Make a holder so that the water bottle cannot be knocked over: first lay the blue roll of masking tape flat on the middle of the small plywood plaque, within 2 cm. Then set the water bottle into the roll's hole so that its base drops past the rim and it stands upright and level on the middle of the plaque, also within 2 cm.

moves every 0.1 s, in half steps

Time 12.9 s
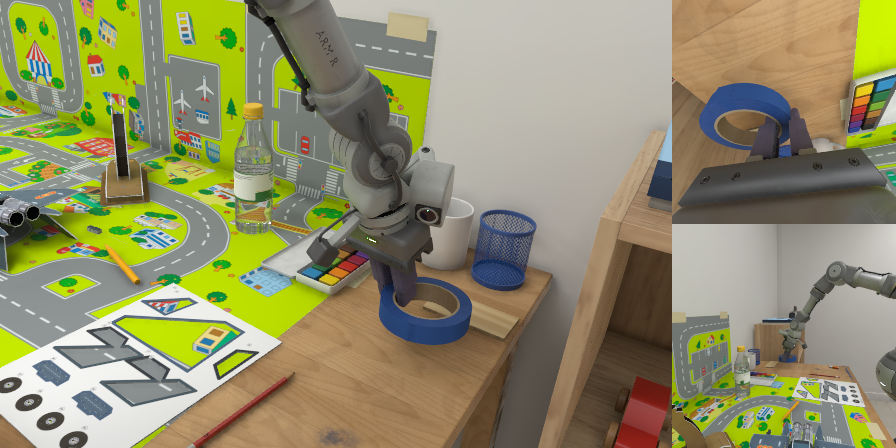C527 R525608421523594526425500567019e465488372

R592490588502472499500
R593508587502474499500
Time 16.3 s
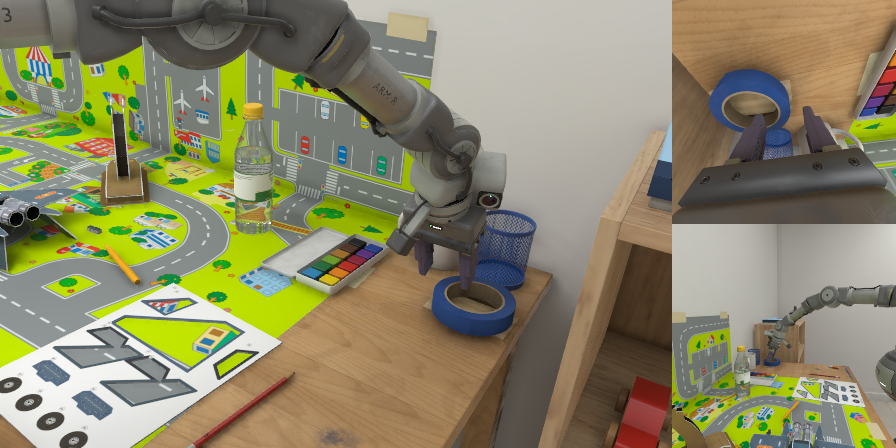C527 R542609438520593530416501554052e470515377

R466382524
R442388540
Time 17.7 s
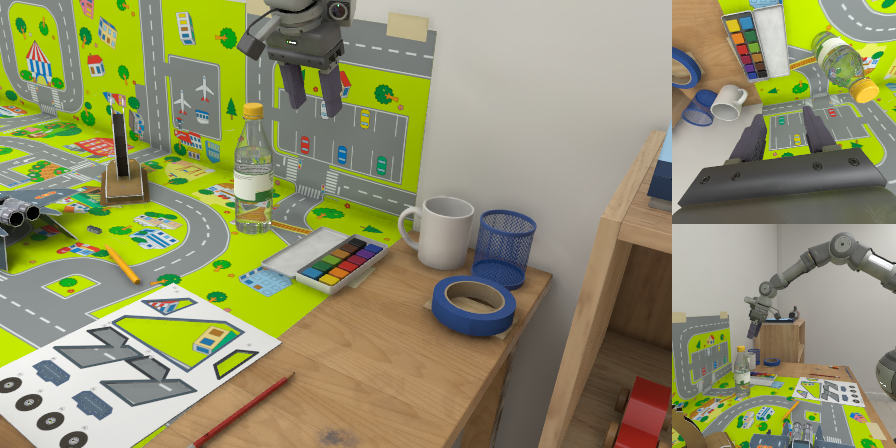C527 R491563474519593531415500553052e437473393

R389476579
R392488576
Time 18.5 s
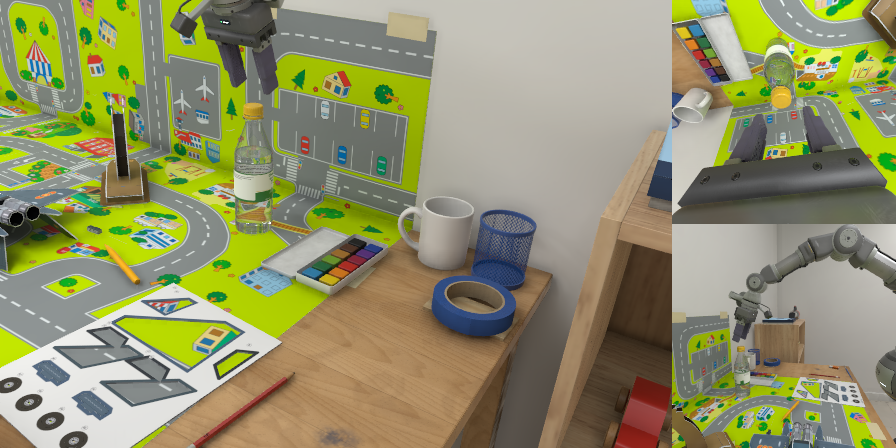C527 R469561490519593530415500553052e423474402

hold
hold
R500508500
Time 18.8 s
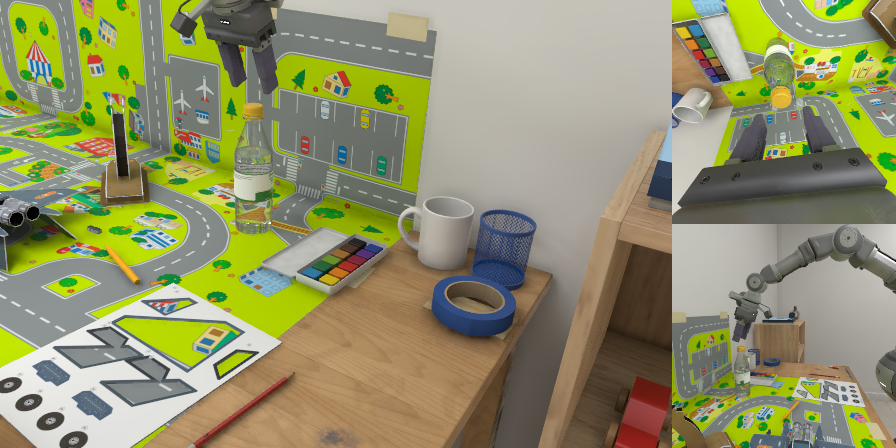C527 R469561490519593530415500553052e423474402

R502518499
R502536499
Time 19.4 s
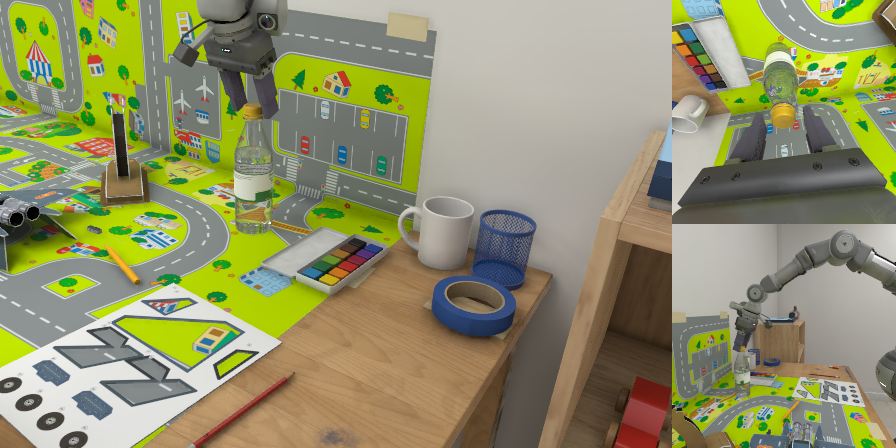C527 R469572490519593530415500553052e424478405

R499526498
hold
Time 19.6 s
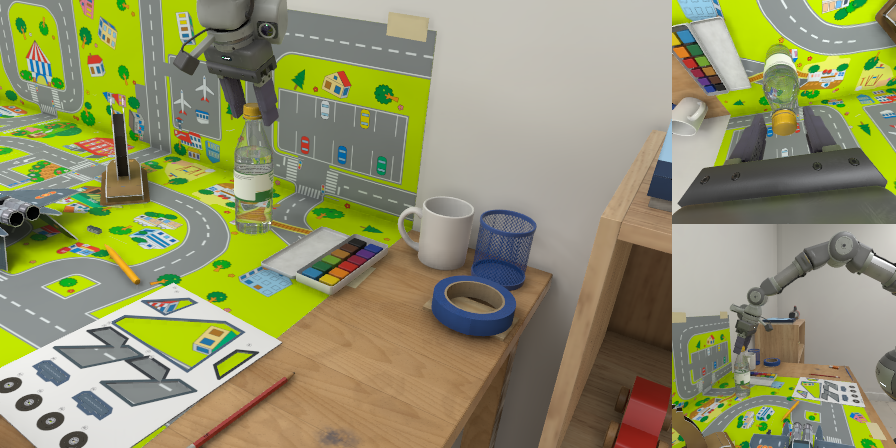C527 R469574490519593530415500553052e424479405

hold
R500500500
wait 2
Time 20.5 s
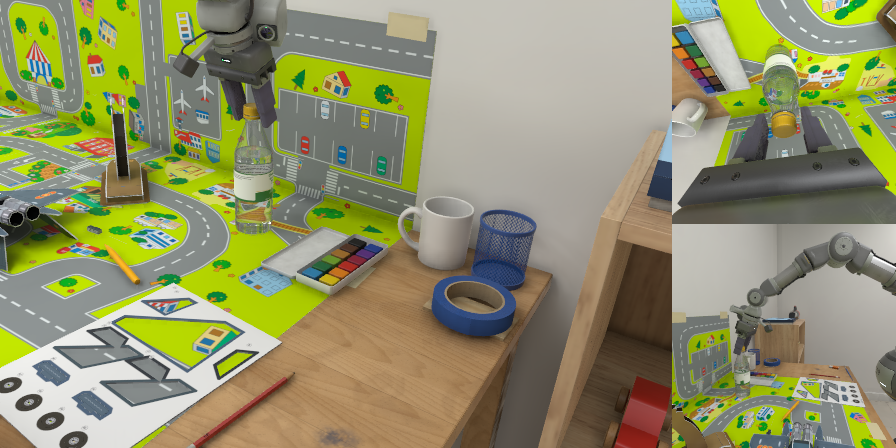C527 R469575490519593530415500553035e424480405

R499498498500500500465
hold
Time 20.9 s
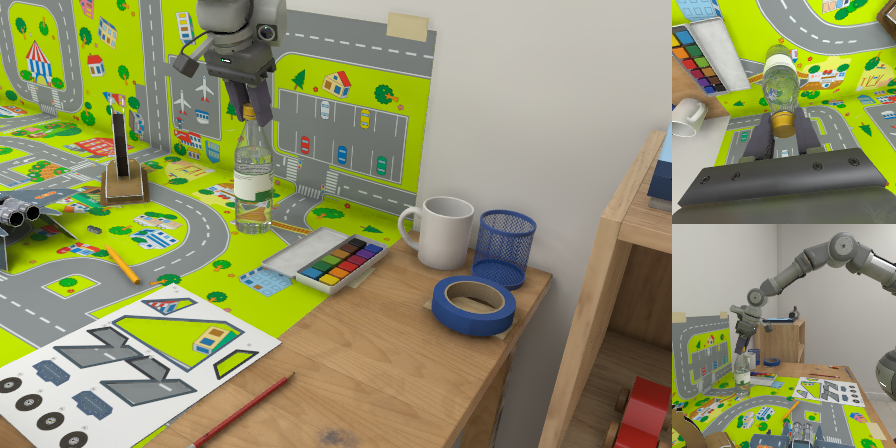C527 R469575490519593530415500553030e424480405

R500498500
hold
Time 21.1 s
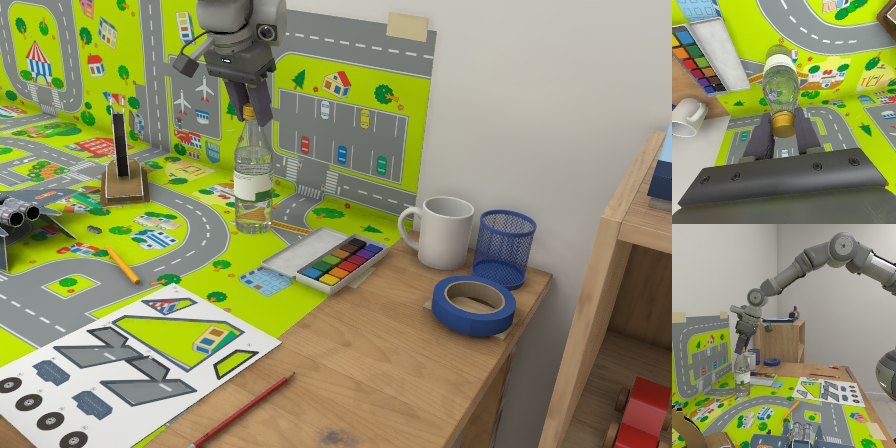C527 R469575490519593530415500553030e424480405

hold
hold
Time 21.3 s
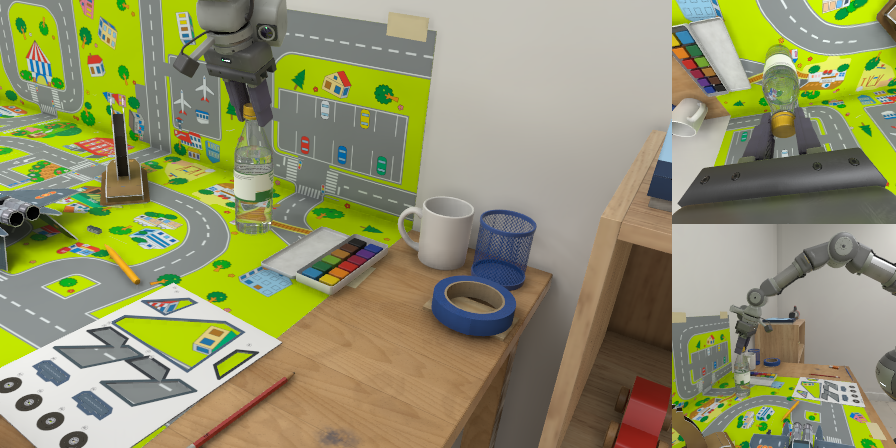C527 R469575490519593530415500553030e424480406

hold
hold
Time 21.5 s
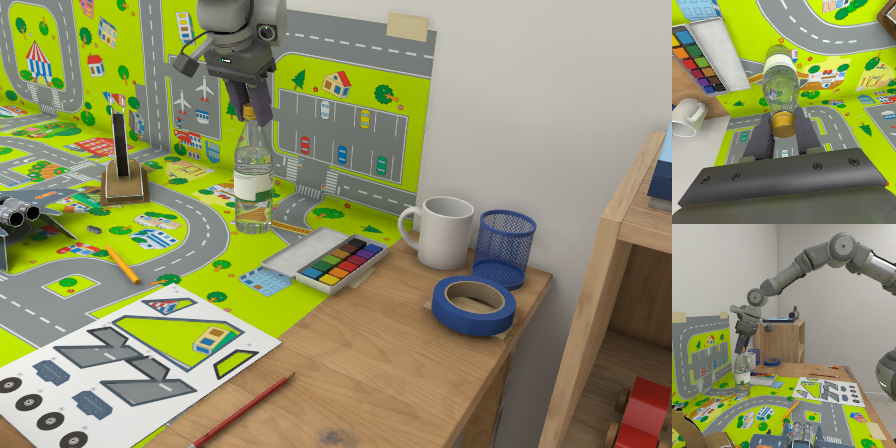C527 R469575490519593530415500553030e424480406

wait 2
R499496498
hold
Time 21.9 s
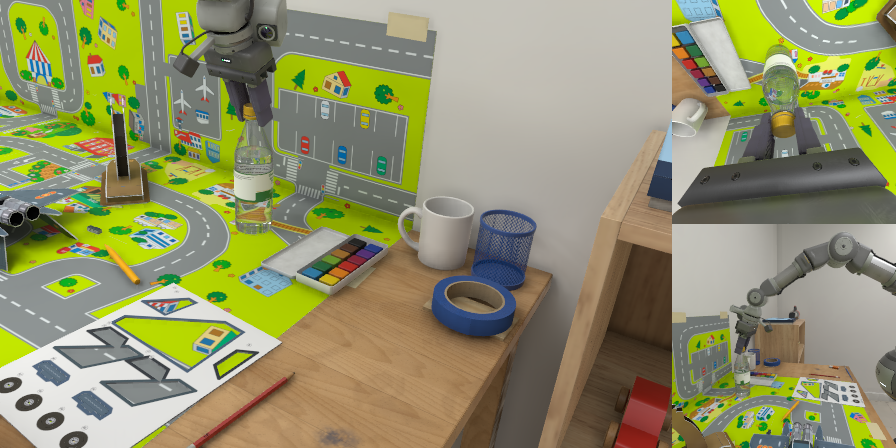C527 R469575490519593530415500553030e424480405

hold
R500484500
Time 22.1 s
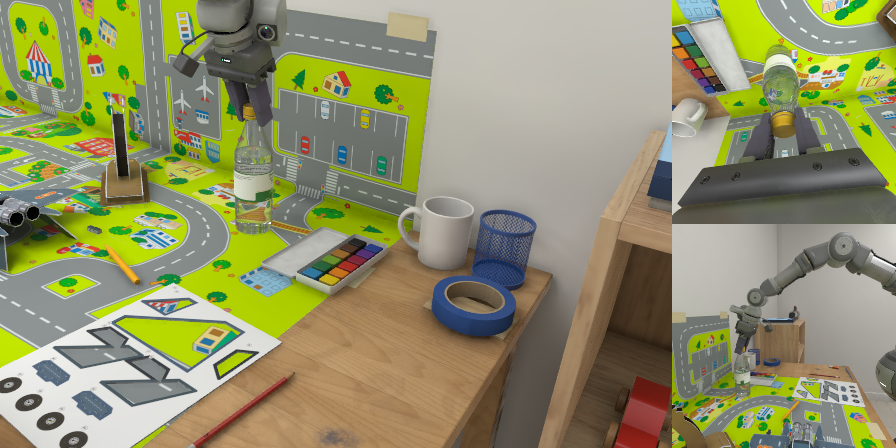C527 R469575490519593530415500553030e424480405

R502470499
R506442495
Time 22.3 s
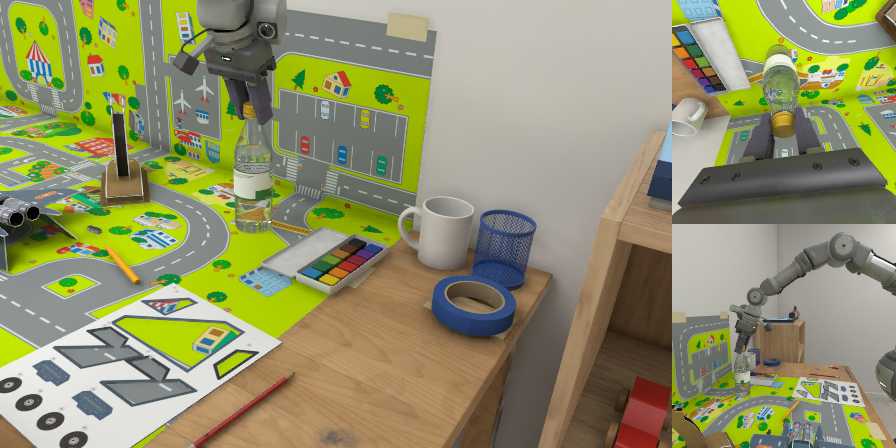C527 R469573490519593530415500553030e424479405

R511420489500502500500
R530408477500504500500
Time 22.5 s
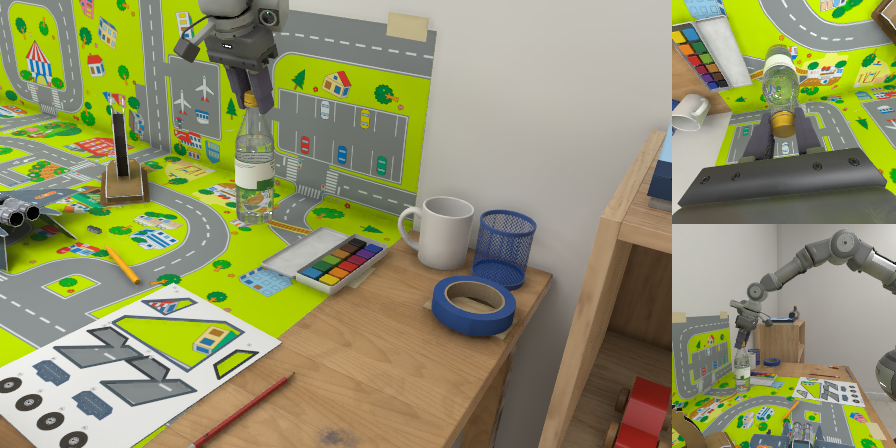C527 R470568490519593530416500554030e424477403

R547414463500506500500
R577436445500508500500
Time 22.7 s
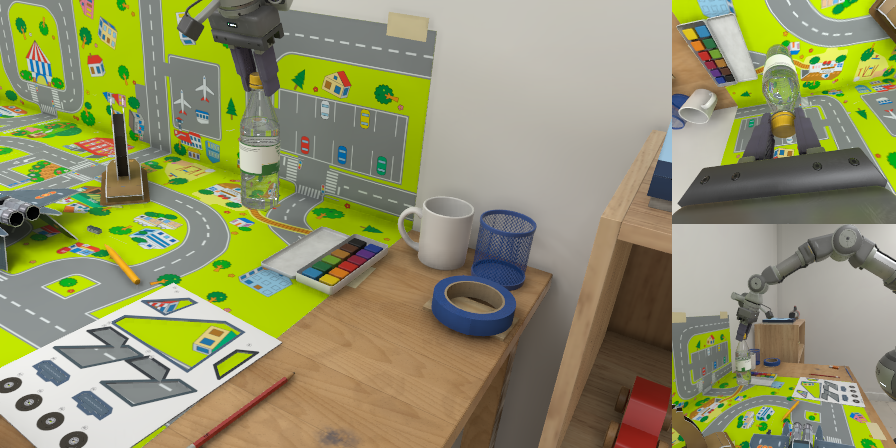C527 R473560487520593530416500555030e425473401

R595460431500510500500
R611480421500510500500
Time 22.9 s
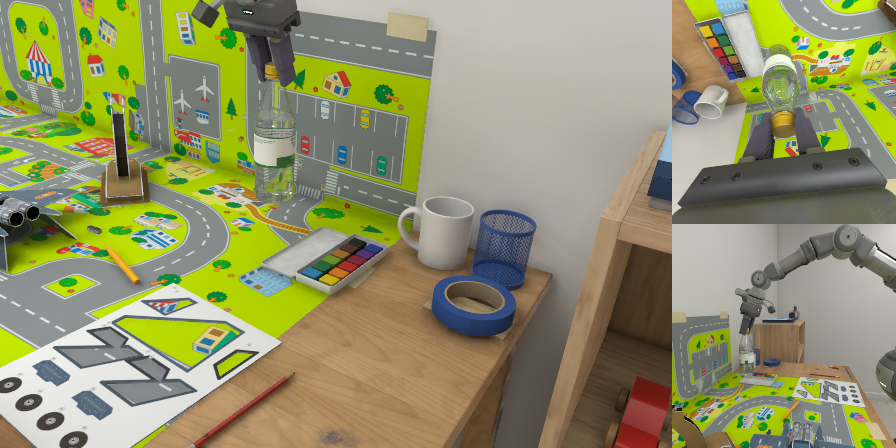C527 R481556482520593529418500557030e428471397

R616492415500512500500
R618496413500512500500
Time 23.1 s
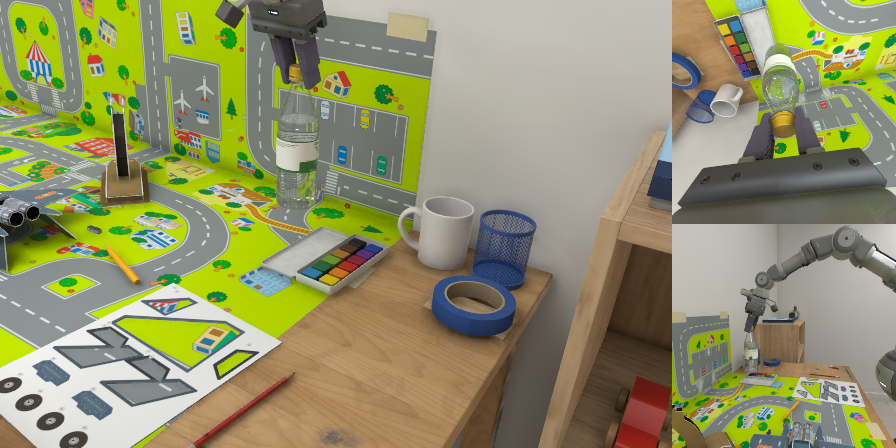C527 R490556475521593529420500559030e432470394

R619496412500512500500
R619496415500512500500
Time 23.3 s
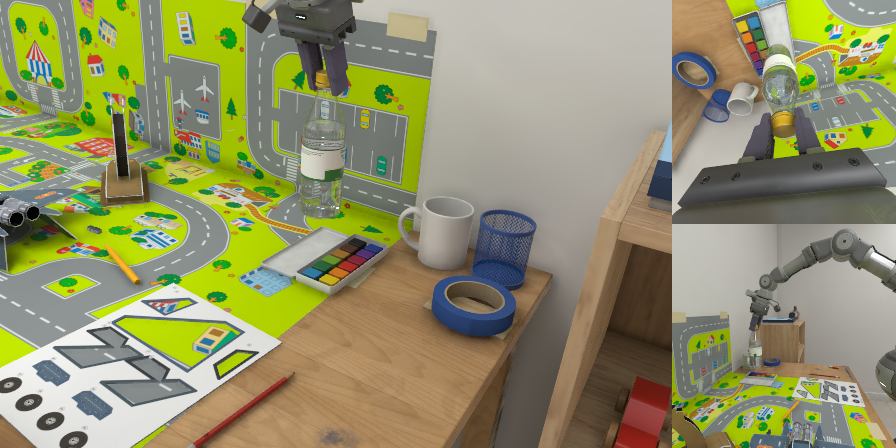C527 R500556468522594528422500562030e437470390

R619496415500512500500
R619496415500512497500
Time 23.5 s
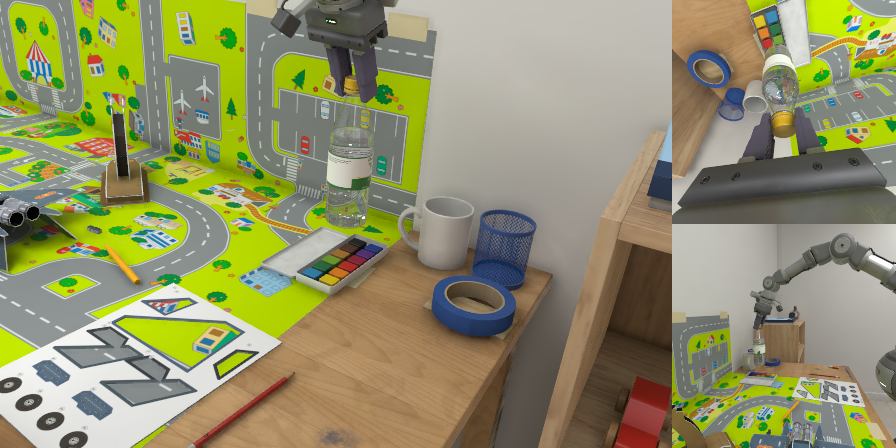C527 R510555461523594527424499565030e442472387

R619498412500512497500
R619496412500512497500
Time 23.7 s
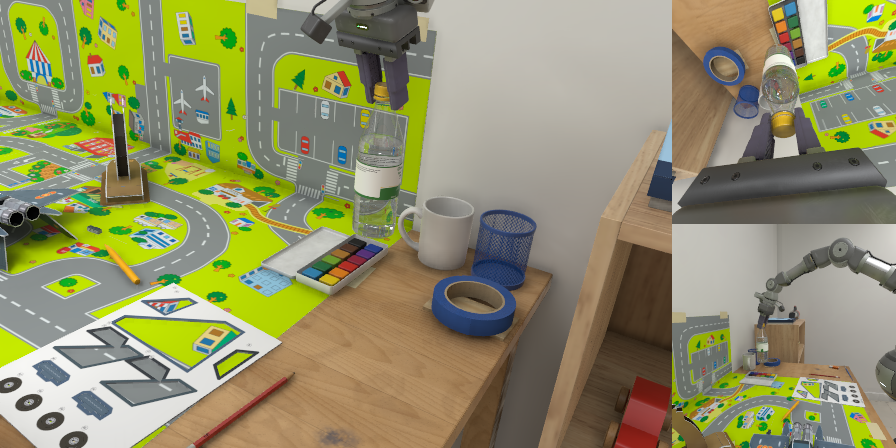C527 R520556454524593526426500567030e447473384

R619498412500512500500
R619498415500512500500
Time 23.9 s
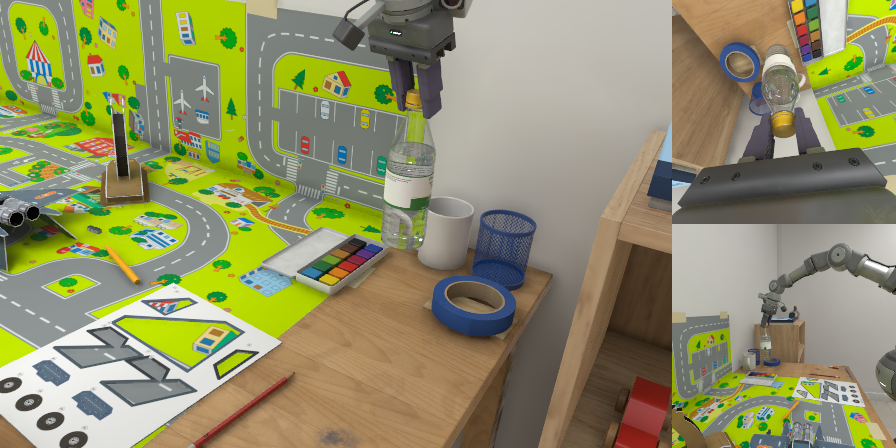C527 R530556447525593526429500570030e452477381

R616502417500510500500
R603510424
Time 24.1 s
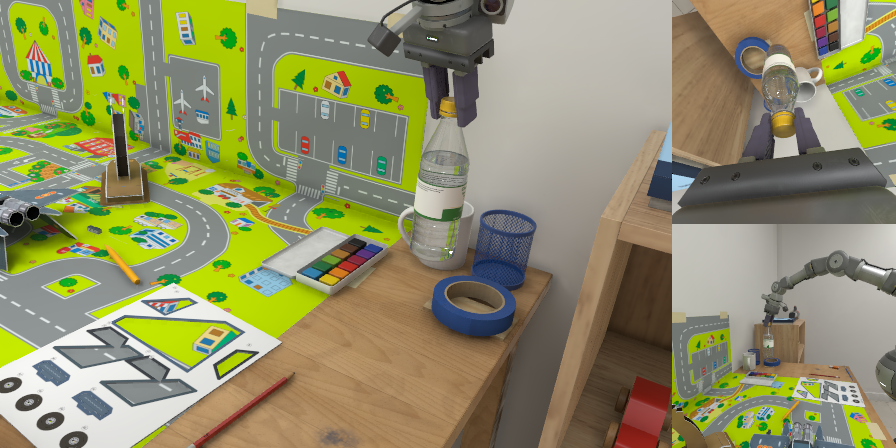C527 R540556440525594525431500572030e458482378

R585522436500504497500
R556528459
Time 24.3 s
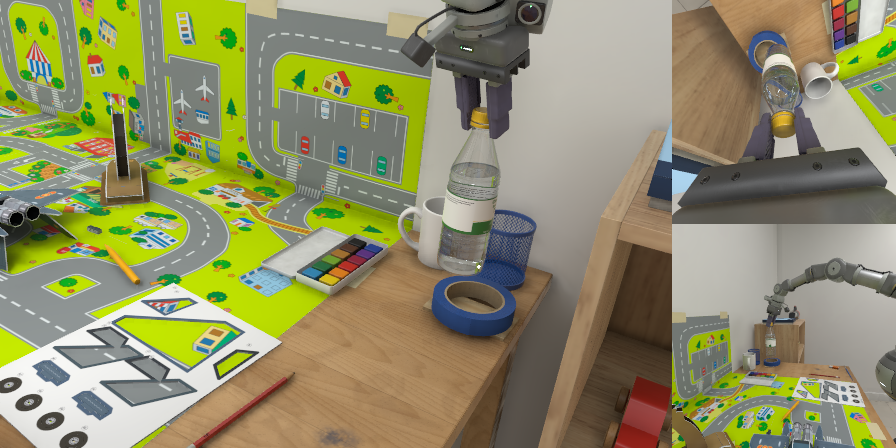C527 R548558434525594524432500573030e462487376

R531528478
R511518491
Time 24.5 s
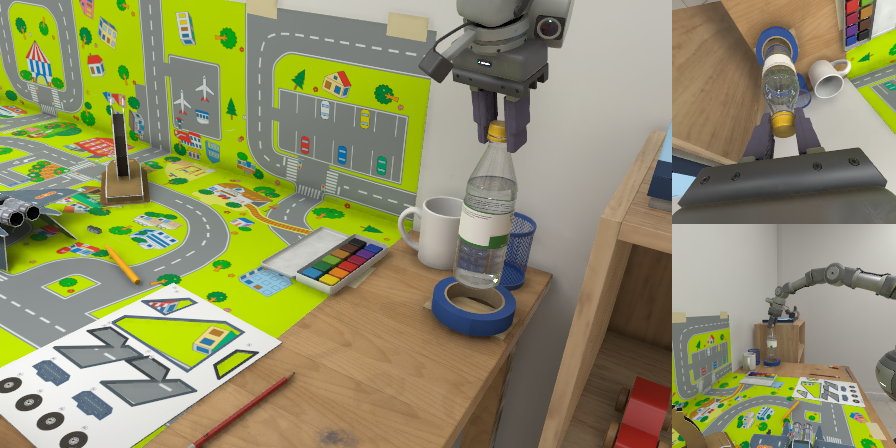C527 R552560432526593524432500573030e465491375

hold
hold
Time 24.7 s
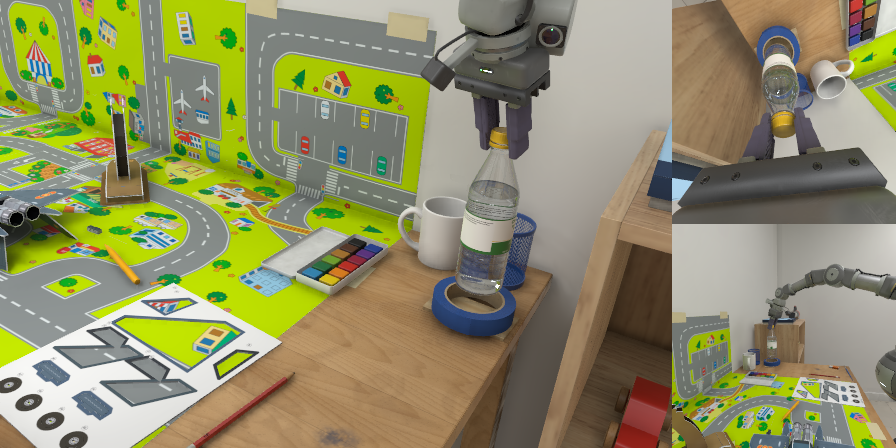C527 R552562431527593524432500573030e465491375

hold
hold
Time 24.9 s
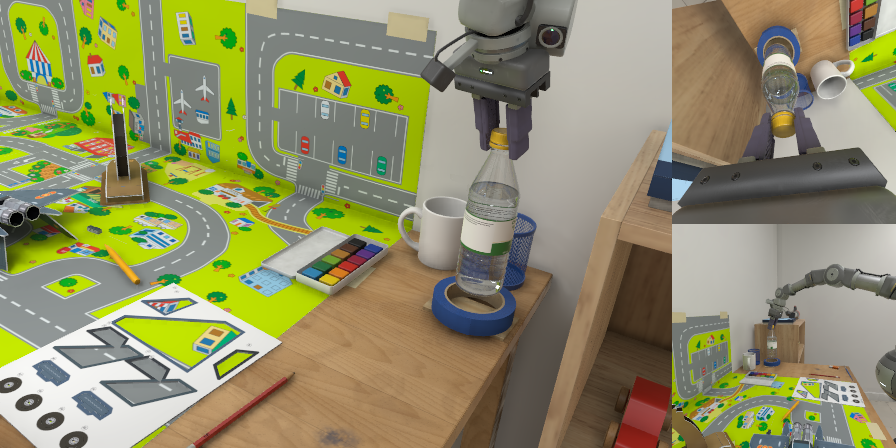C527 R552562431527593524432500573030e465491375

R500506500
R498518501501500502500
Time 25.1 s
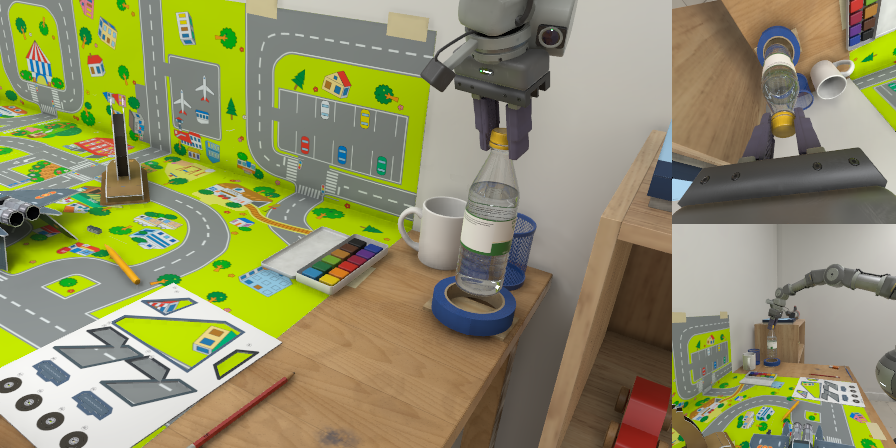C527 R552562431527593524432500573030e465491375

R498532501
R498540501
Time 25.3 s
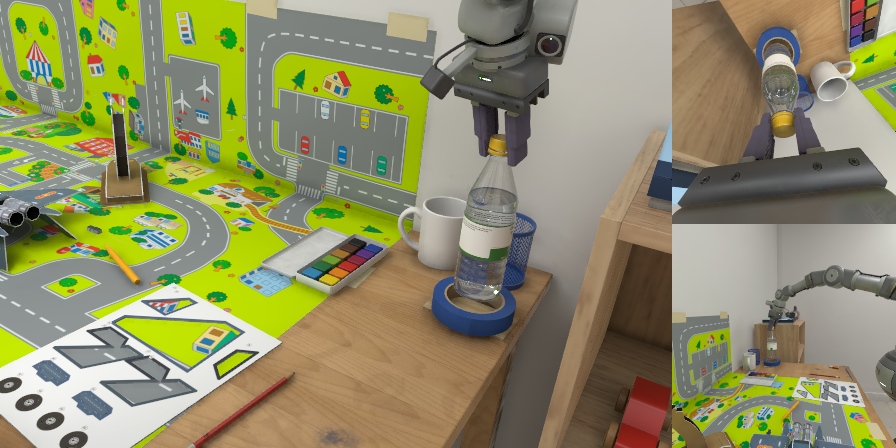C527 R552565431526593525432500573030e465493375

R497540500502500499500
R497540500
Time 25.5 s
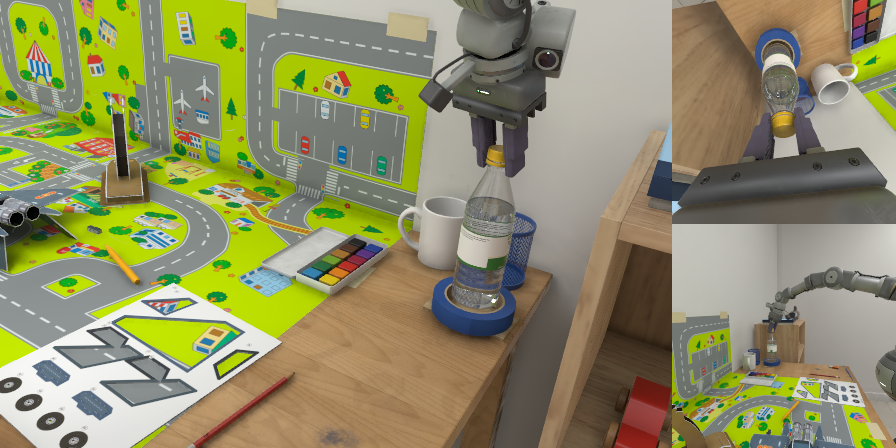C527 R552568432526593525432499573030e466494375

R497532500
R499522498
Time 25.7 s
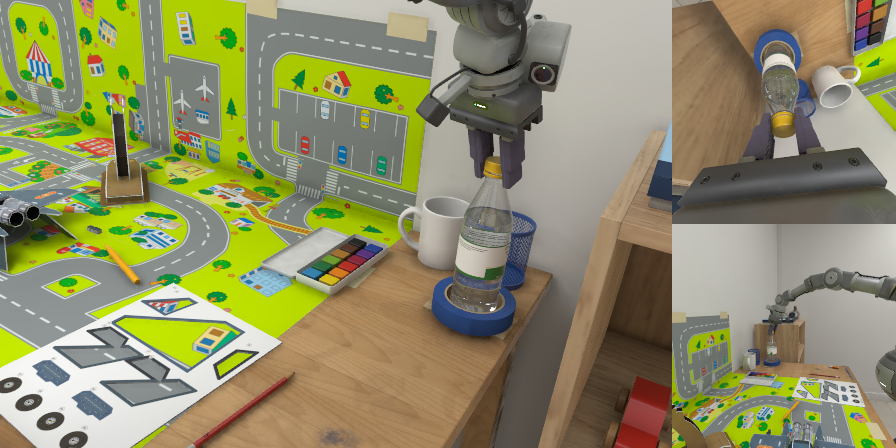C527 R552572432526593525432499573030e466495375

hold
hold
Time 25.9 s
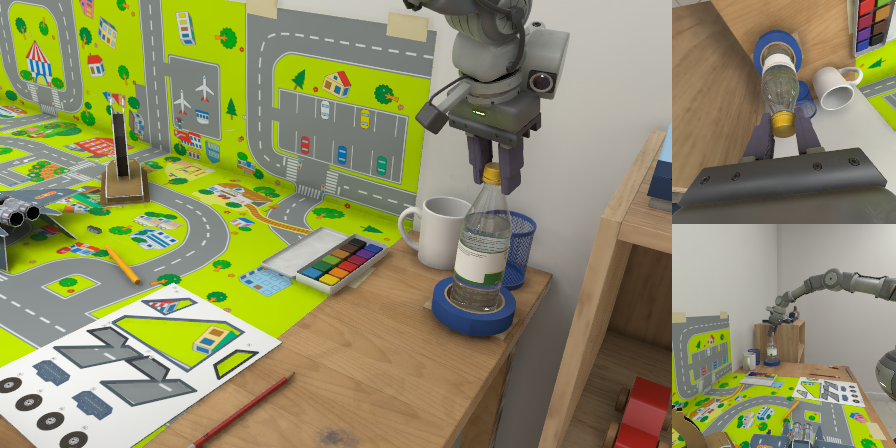C527 R552573432526593525432499573030e466496375

hold
hold
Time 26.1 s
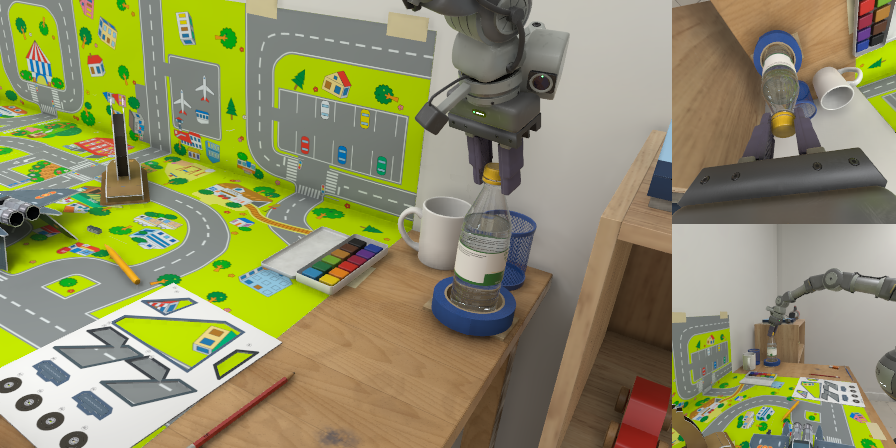C527 R552573431526593525432499573030e466496375

R500502500500500500522
hold
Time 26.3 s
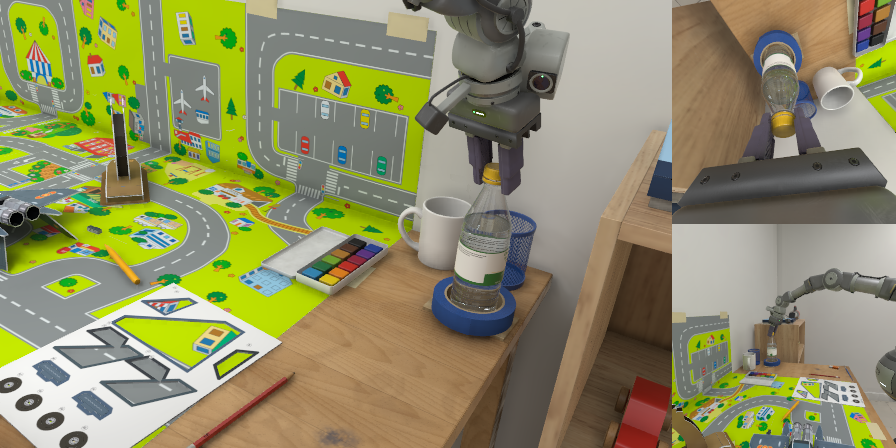C527 R552573431526593525432499573030e466496375

hold
hold
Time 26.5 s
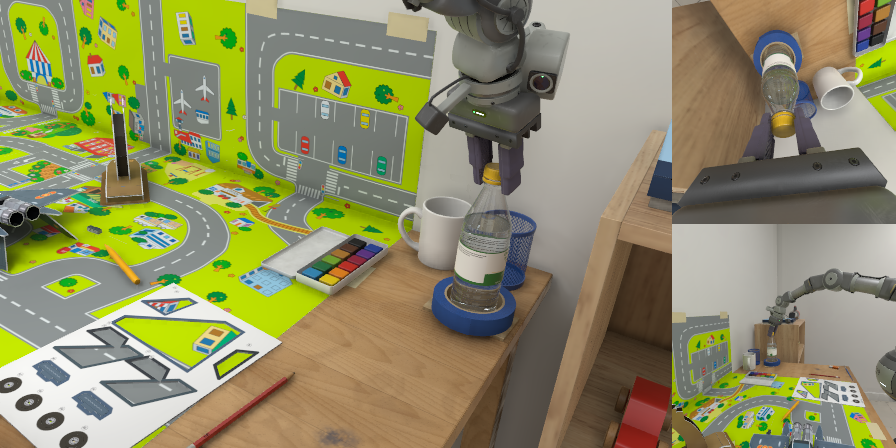C527 R552573432526593525432499573030e466496375

hold
hold
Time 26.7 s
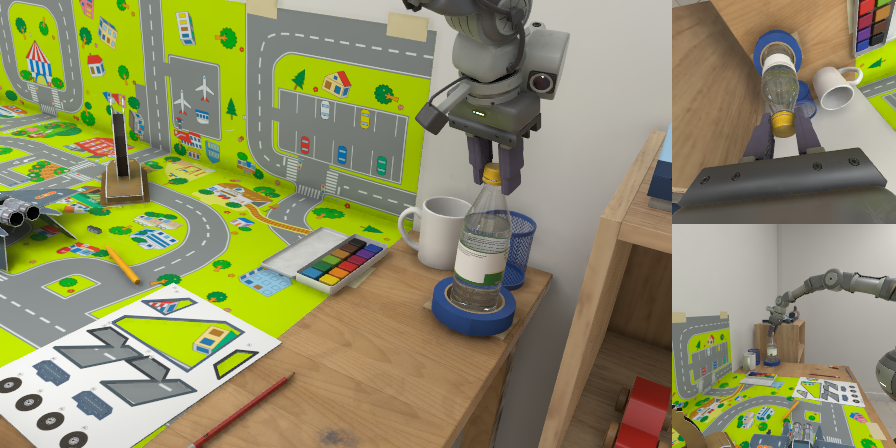C527 R552573432526593525432499573030e466496375

hold
hold
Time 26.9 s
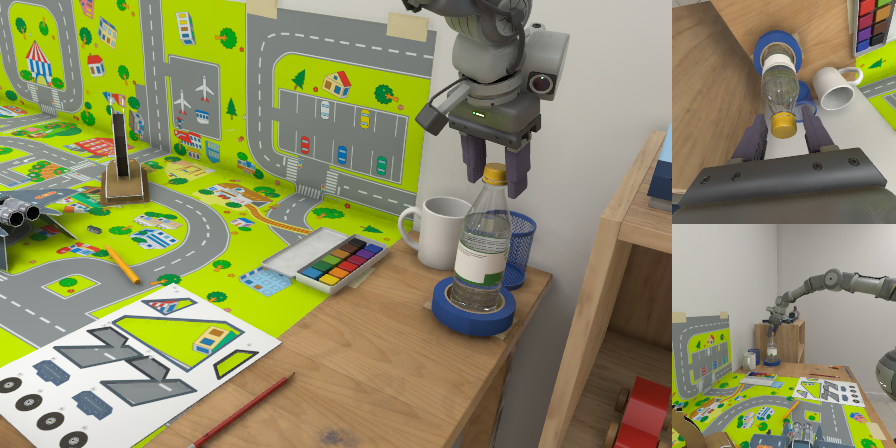C527 R552574432526593525432499573052e466496375

hold
hold
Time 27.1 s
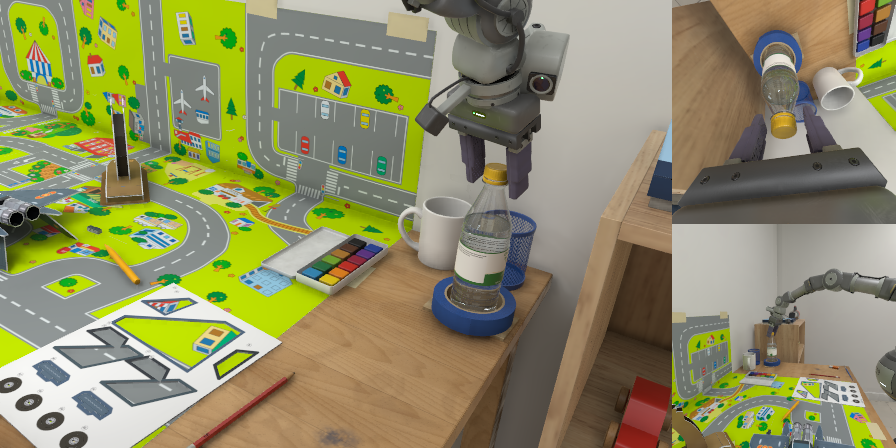C527 R552574432526593525432499573052e467496375

hold
hold
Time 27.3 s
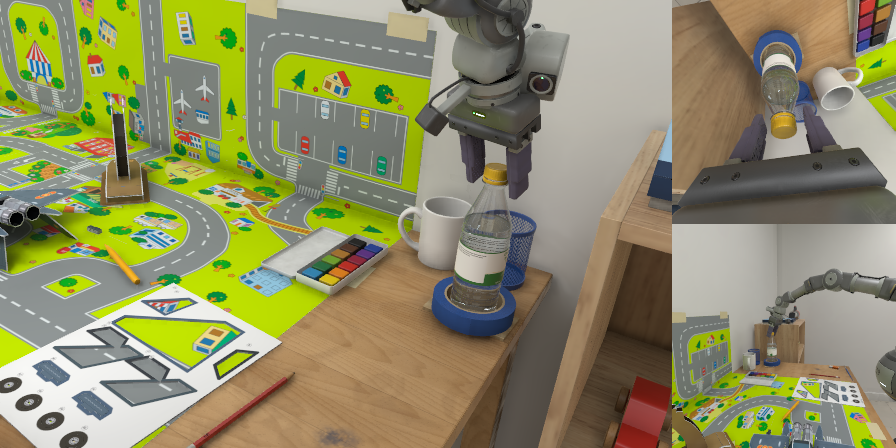C527 R552574432526593525432499573052e467496375

R496488498500500500540
R492478493500500500540
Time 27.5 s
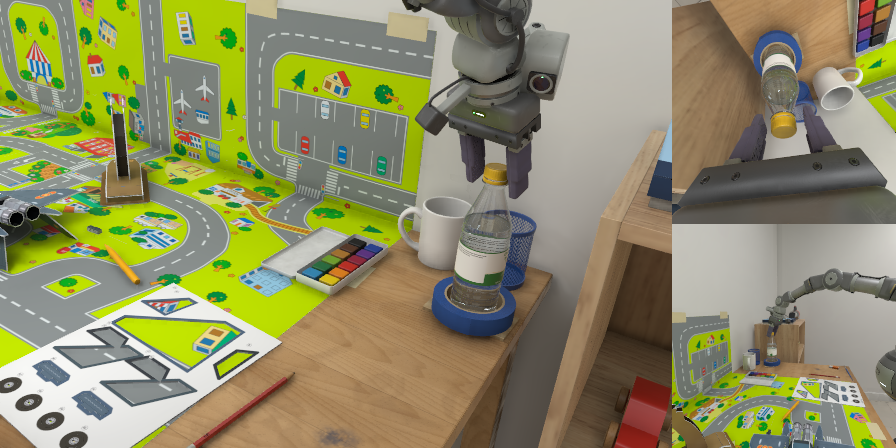C527 R552573431526593525432499573052e466496375

R486454488500500500540
R480434480500500500540
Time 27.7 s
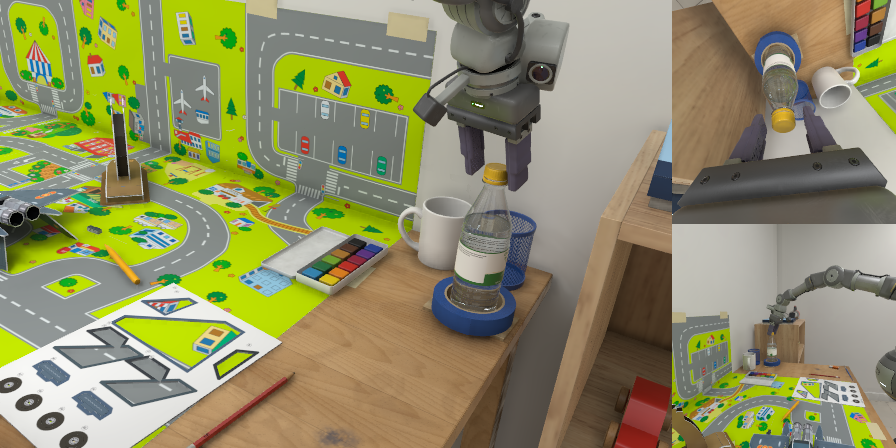C527 R551570430526593525432499573054e466493375

R465418471501500502540
R450410463501500502529
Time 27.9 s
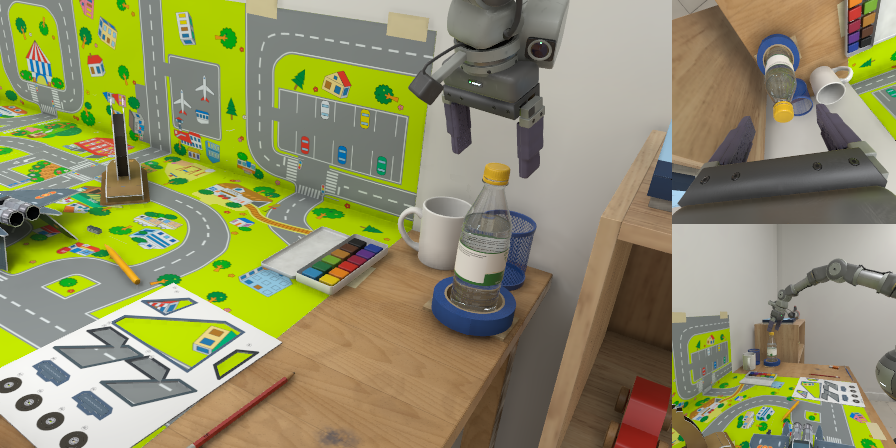C527 R548563428526593526432499573092e463486373

R441418460
R439432461
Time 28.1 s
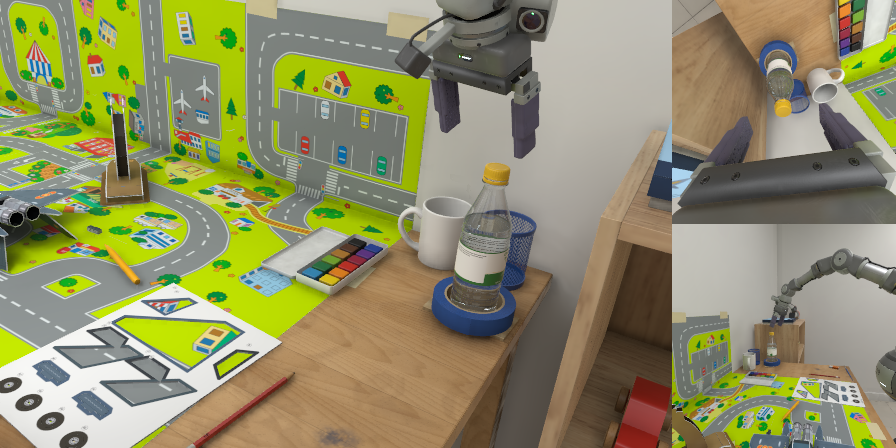C527 R543556425527593526432499573094e459476370

R448454469
R463470478
